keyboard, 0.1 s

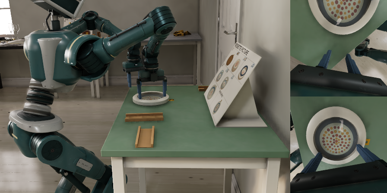R 18 431 1417, 0 100 -1, 97 0 24, 110. L -68 414 1567, -1 100 1, -91 0 -42, 46. Base. Camera 468, -1 29 96, 100 4 0

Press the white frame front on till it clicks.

R> r8 L> r6 z40
